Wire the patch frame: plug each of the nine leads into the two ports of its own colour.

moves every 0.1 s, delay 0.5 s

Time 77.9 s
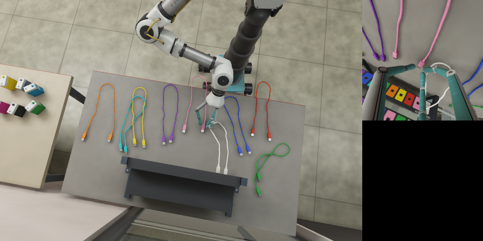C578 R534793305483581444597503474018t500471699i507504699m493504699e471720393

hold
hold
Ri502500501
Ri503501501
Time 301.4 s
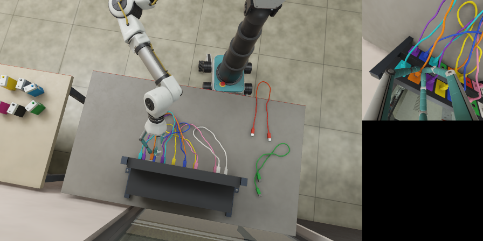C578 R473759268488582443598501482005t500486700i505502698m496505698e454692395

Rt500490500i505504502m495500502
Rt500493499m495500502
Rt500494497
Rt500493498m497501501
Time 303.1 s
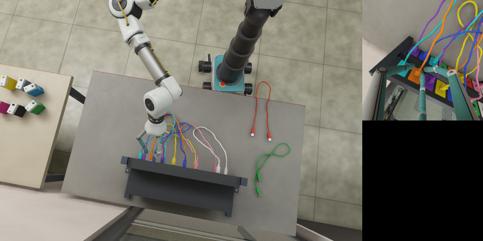C578 R473759268489581443598501482023t500468700i509505700m490505700e454691396

Rm503499499
hold
Rt500509501i491495496m514492494
Rt500512500m516490493
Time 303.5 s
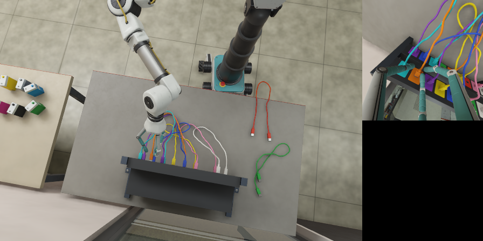C578 R473759269489581442599501483024t500468700i509505700m490506700e453690397

Rt500513499m515489493
Rt500514498m507496497
Rt500513498i493499498m503500499
Rt500514497m501501500
Rt500513497
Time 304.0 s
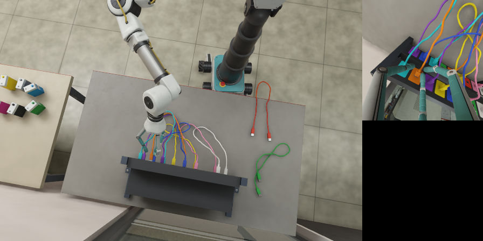C578 R473759269489581443598501483012t500474700i506503698m497502697e453690398

hold
Rm502495499
Rm504492498
Rm506488496
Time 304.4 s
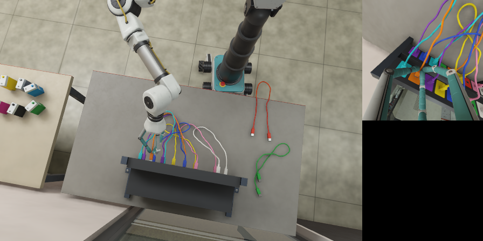C578 R473759269489581443598501483003t500486700i507503698m499502696e453690398

Rm507485495
Rm508483494
Rm509481493
hold
R500499498
R499499496
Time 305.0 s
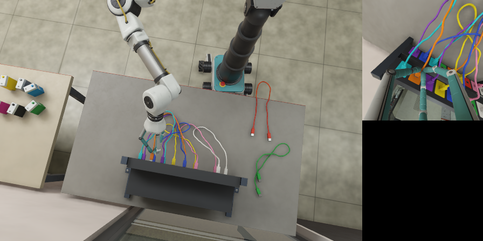C578 R473759269489581443598501483003t500488700i507504699m498503697e453690398

R498499493
R498498489
R497498483499500501500m500498499
R497498479m498497499
R498498480
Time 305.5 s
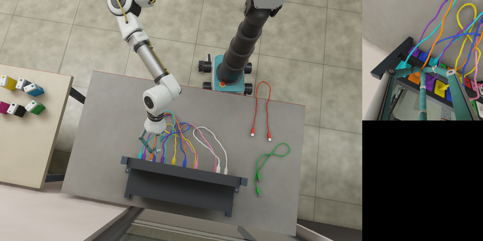C578 R473759269489581443599501483003t500487700i508503699m499502697e453690397

Rm496492501
R501499491m496488501
R501500497m496487502
R502500500m497486502
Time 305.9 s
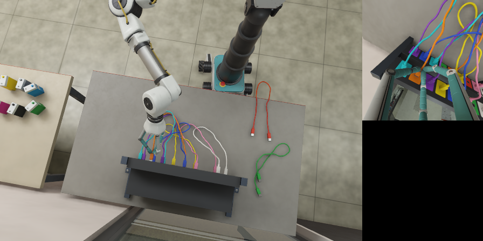C578 R472759268489582443598502482004t500489699i510503699m502504695e454692395

R502501502m498486501
Rm499485499
R501501500m499485497
hold
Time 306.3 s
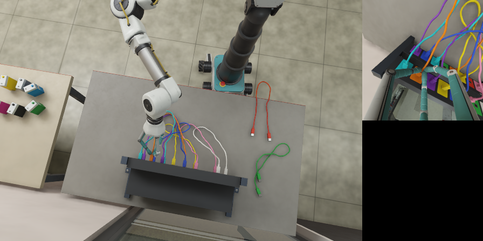C578 R472758267488581443598502482004t500490699i509505699m501505696e454692395

hold
hold
Rt500492499i499501501m492505503
Rt500494497m488507504
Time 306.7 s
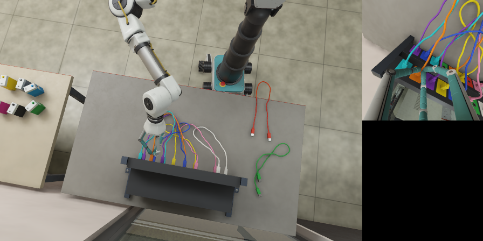C578 R472758268488581442598502483003t500488700i509503699m500503698e453691396

Rt500494497m484510505
Rt500489500i499500499m483507505
Rt500488502m496500501
Rt500491503m507495498
Rm511494497
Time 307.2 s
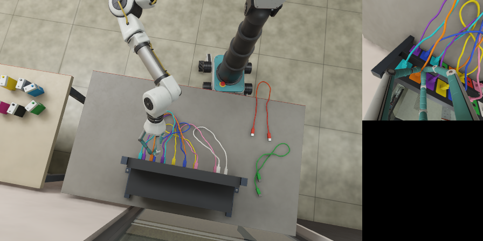C578 R472759268489581442598502483007t500485699i509504700m499504698e453691396

Rm508496497
Rt500501500m509495497
Rm512493496
Rm514491494
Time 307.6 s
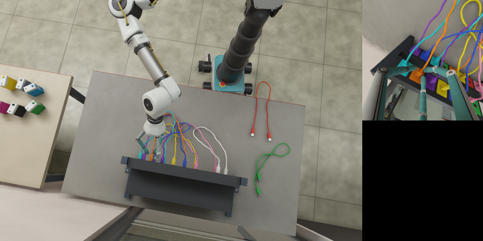C578 R472759267489581442598502483026t500472698i508505699m484511703e453691396

Rm515491494
Rm513491494
Rm512492494
R501494506m509494495
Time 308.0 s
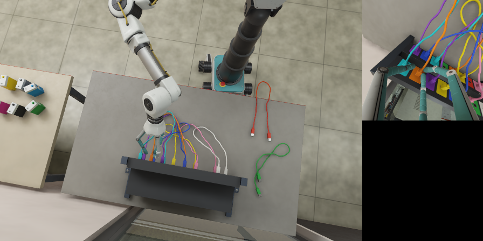C578 R472759267489581442599502483020t500470700i508505699m492507701e454691396

R502486510m507495496
R510479515m503497498
R525477519m494503503
R542482520m492505504
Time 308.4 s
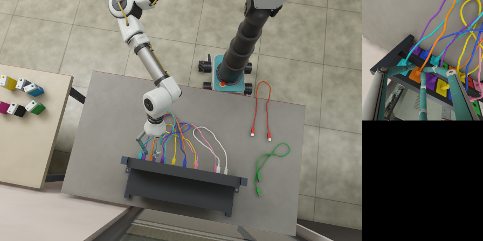C578 R473759267489581442599501483017t500471700i508504699m497504699e454691396

R556490520m493504503
R565496518
R569499517
R569503516501501500500
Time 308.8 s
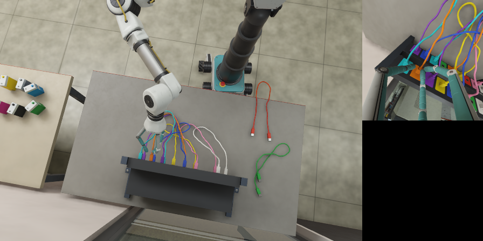C578 R475754270488581442598502483015t500471700i510505700m500500697e452689398

R568508516
R567514516
R565519516
R564522516e527533481
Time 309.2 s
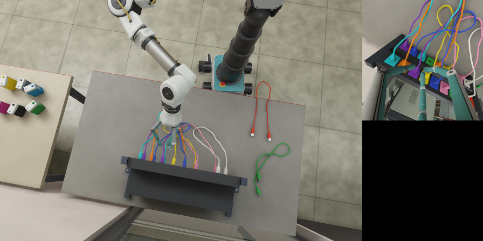C578 R494752276488581442598502483019t500471700i508505699m493504700e454693396

R564524516500501500500e530534481
R564525516e533534482
R564525516
R564526516
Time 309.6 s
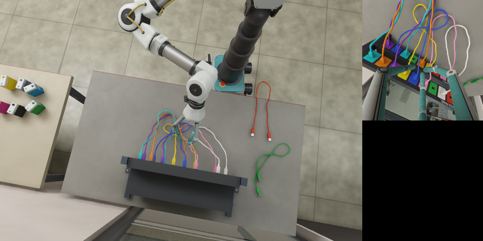C578 R515756281488581443598502482019t500471700i508505699m493504700e462704388

R564525516
R564525516
R564525516500501501500
R563525516
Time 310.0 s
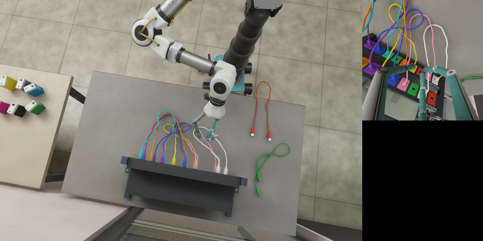C578 R535764286487581443598502481019t500471700i508505699m493504700e473716382

R564525516
R564525516e548522491
R564525516e549520492
R563525516e549518494
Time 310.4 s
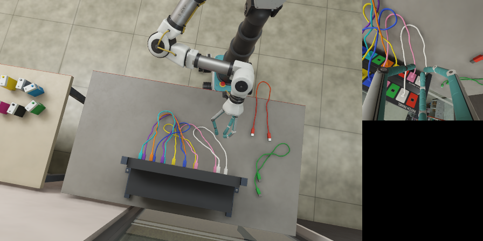C578 R556773291487581443598502481019t500471700i508505699m493504700e488727377

R561525515e550517496
R553524514500501500500e543514499
R540524511
R525519507
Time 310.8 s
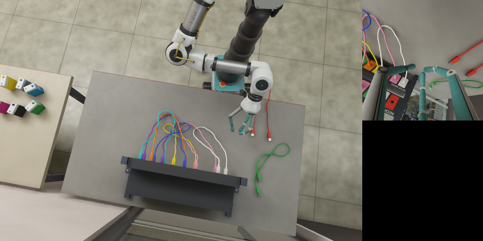C578 R576781296486581443598503480019t500471700i508505699m493504700e505735373

R513512504
hold
hold
hold
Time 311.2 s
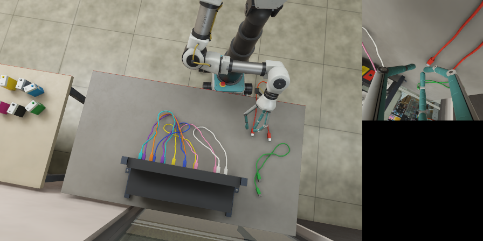C578 R594790300485581443598503479019t500471700i508505699m493504700e520740372

hold
hold
R501500500
hold
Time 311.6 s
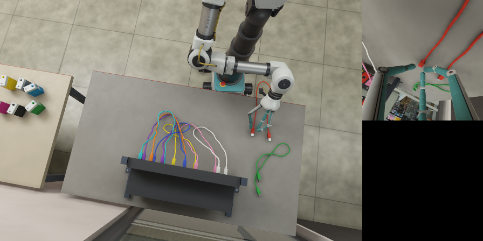C578 R597793301485581443598503479019t500471700i508505699m493504700e523741373

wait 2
R501507499
R501514498499499500500
R500519499
R499518500
R499512501
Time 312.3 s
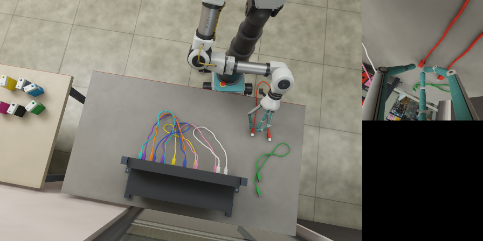C578 R597793301486581444598503479019t500471700i508505699m493504700e523741373

hold
hold
hold
Rt500511500i500500501m507496496
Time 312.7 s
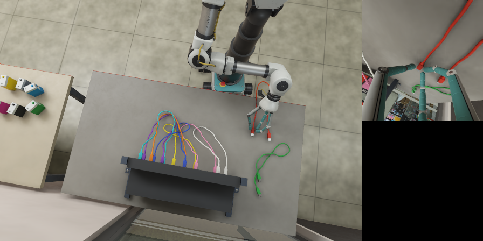C578 R597798300486581443598503480019t500471700i508505699m493504700e523742374

Rt500516497
Rt500518495i489493495m505497497
Rt500519494i485491493m505495497
Rt500519494m508490496
Rt500518493i486487492m511486493
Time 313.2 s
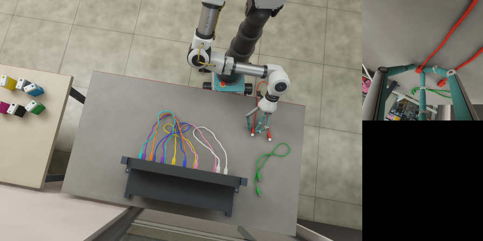C578 R596800300486581443598503480018t500471700i507505699m493504700e523742375

R501499501t500518493i488485492m511483492
Ri489482492m510481492
Ri490481492m509480492
hold
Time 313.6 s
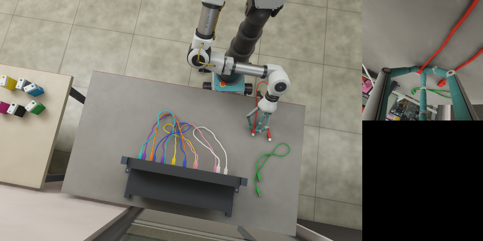C578 R596800300486581443598503480009t500483698i505506699m496506698e523742375

hold
hold
R501489501
R501477501
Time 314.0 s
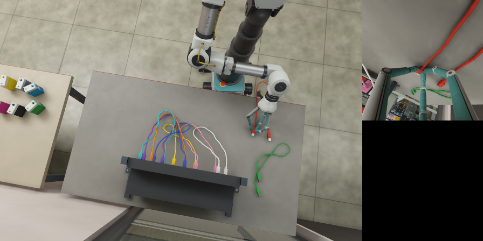C578 R596800300486581443598503480007t500482698i505504698m496503697e523742375

R501460501
R501448501500499500500
R500438501e496489484
R500432501499498499500
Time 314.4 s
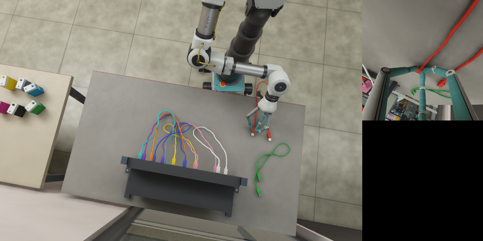C578 R596800300486581443598503480007t500480698i505502698m496502697e522742375

R500430501
R499430501499498500500
R490435497500498500500
R478444490500497500500
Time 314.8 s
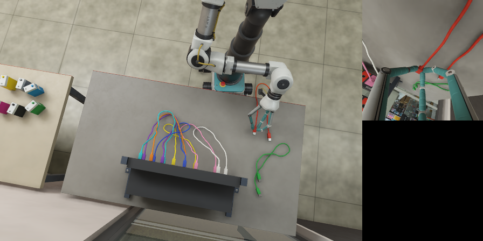C578 R596788300487581443598502481007t500480698i505502698m496502697e522740372

R462461482
R449478476499497500500
R442490473e443482507
R439495471499498499500
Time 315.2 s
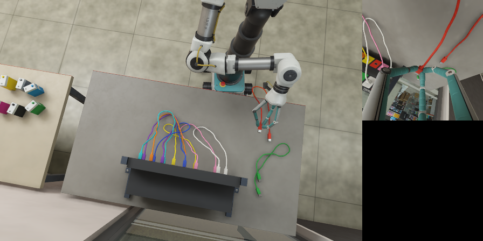C578 R596766300489580442598501483007t500480698i505502698m496502697e522736365

R438495470499498499500
R438496470499498499500
R439496470499497500500
R439496471
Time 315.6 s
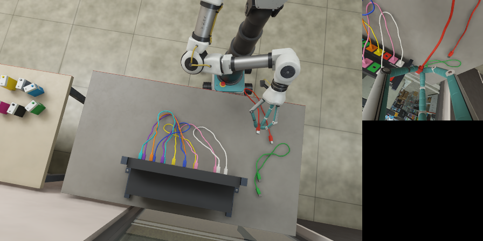C578 R584754294491581441599501486007t500480698i505502698m496502697e510731365

R439496470499497500500
R440497471
R446505474499498499500
R456516480
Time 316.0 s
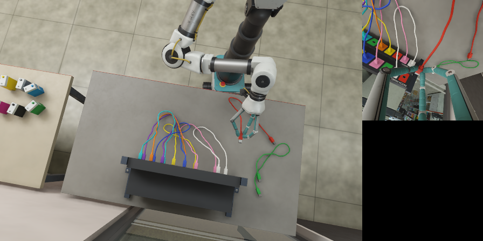C578 R563753284493580441599500488007t500480698i505502698m496502697e492724369

R472530487500499500500
R487540494
R497546498
R501548499
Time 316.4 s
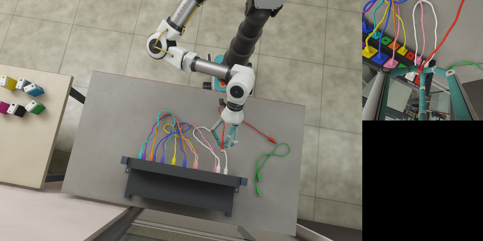C578 R544752274495580440600499491007t500480698i505502698m496502697e479717375

R501547495
R499545490
R498535483
R497523479
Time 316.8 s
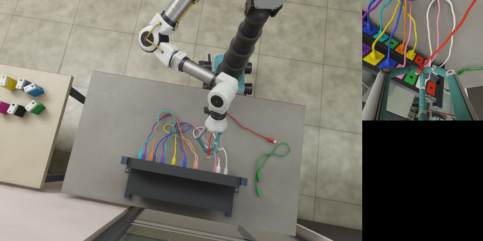C578 R534762269496580440600499492007t500480698i505502698m496502697e477718379

R498510483
hold
hold
hold
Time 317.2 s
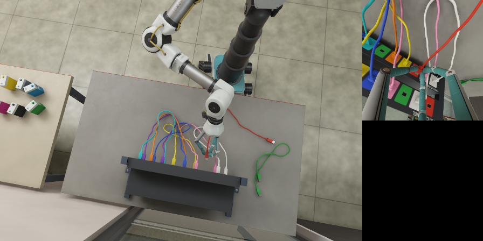C578 R534777267496580440600499492007t500480698i505502698m496502697e480723381

hold
hold
R501500496498500500500
R501501491496500500500
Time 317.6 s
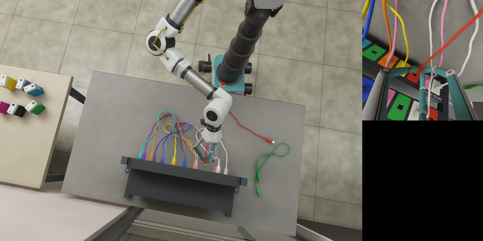C578 R533782262496580440600499492007t500480698i505502698m496502697e482723379

R500501489496500500500
R500501489497500500500
R500499490498500500500
R500499491
R499498491
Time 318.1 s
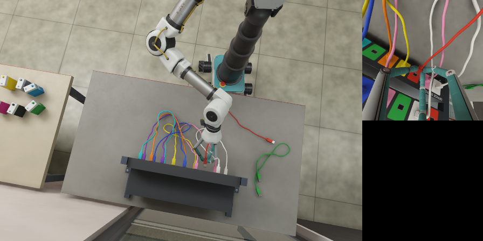C578 R533782260496579439600499492007t500480698i505502698m496502697e483724379

R500498491
R499498492
hold
hold
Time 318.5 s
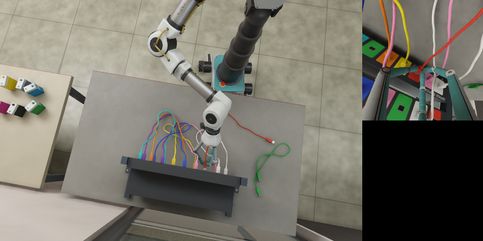C578 R532782256496577437600499492007t500480698i505502698m496502697e484724378

hold
hold
Rt500489500i507504500m489506503
Ri508505500m487508504
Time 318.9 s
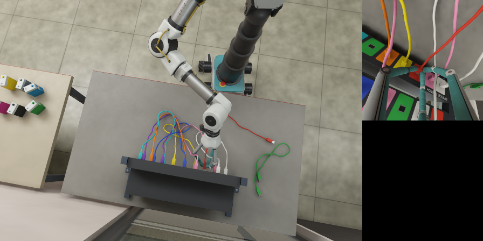C578 R532782255496577437600498492007t500480698i506501698m497502696e485724376

Rt500488500i508505499m486508504
Rt500496500i505503500m495503501
Rt500501501i498500501m503498499
Rt500503501i496498502m508495499
Rt500502501i496498501m506497499
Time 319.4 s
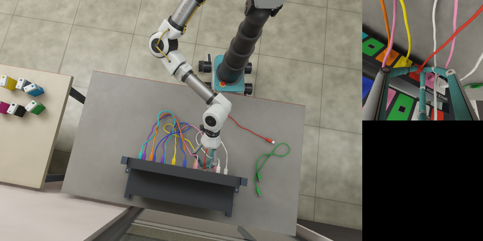C578 R532782254496577436600498492015t500475697i509503697m494503697e485724376

Rt500500501i497499501m502499500
hold
hold
Ri499500500
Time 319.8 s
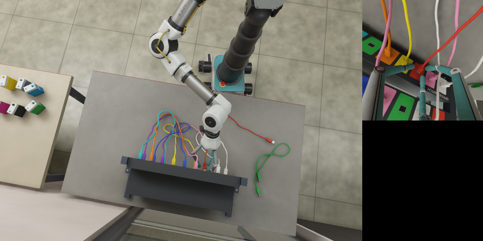C578 R532782254496577436600498492028t500469698i513506698m487508699e485724376

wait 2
R502499505502502500500
R503500510503505500500
R504500513505507500500
R504500514505507500500
R503500511504506500500
hold
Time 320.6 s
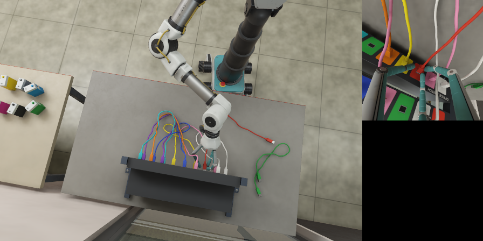C578 R532782254496577437600498492023t500469699i510505700m491505699e485724376

hold
hold
hold
Rt500511500i491495496m510494497
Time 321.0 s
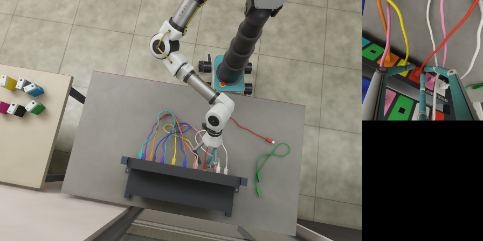C578 R532783258492580441599499484022t500469699i510505700m490505699e487725376

hold
Rt500511500m511494496
Rt500511499i496499499m510494496
Rt500512499m507496497
Rt500513498m506496497
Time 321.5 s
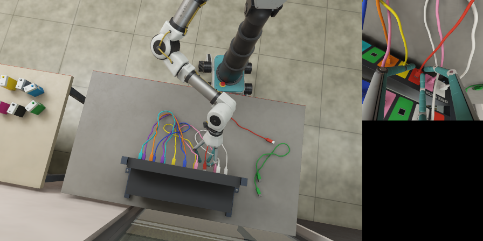C578 R532783259491581442598499483022t500470699i509505699m490506699e487725375

Rm509492496
Rm513487493
Rm512485492
hold
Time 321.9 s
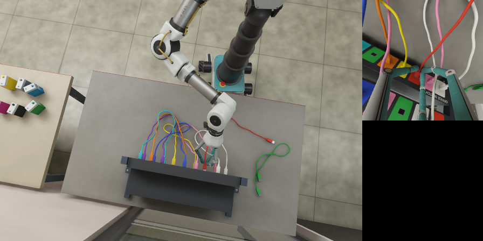C578 R532783259491581442598499483006t500483700i504501697m495504698e487725375

Rm508490495
Rm506492497
Rm503495498
Rm503496499
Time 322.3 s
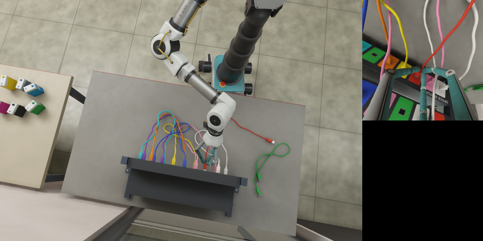C578 R532783259491581442598499483004t500486701i505501698m497505698e487725376

R502498499m502496499
R502498496
R502497493
R501497490
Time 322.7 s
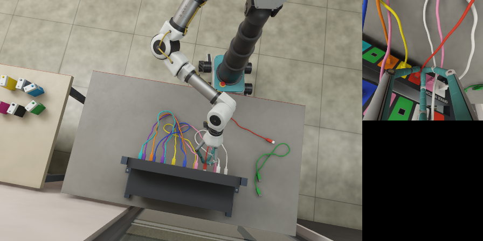C578 R532783259491581442598499483003t500486700i505502698m498504697e487725376

R499497485
R498497479
R498496478m501492499
R498495478m501488499
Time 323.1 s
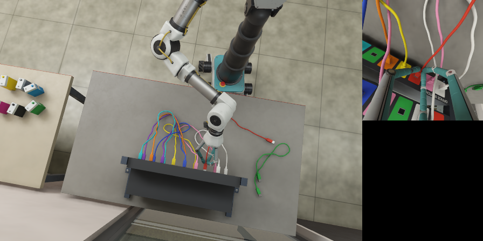C578 R533783259491581442598499483004t500487700i506502698m498505697e488725375

R498496483498499500500m502484498
R500499493m501487498
R501499498m500493499
R501500500m500495499
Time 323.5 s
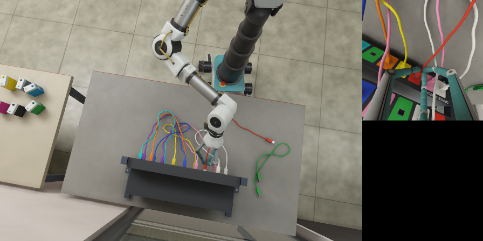C578 R533783258490582443598499482005t500487700i507503698m500505696e489725373

R501499500m500496499
hold
R502499499
hold
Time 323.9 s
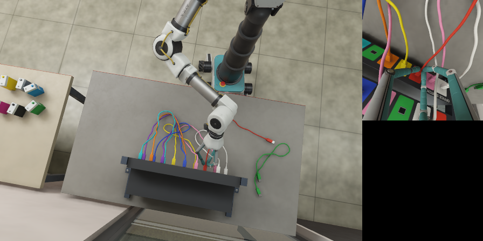C578 R532782257490581443598499482005t500486700i508502698m499504697e489725373

R501499501500500500500
hold
hold
hold
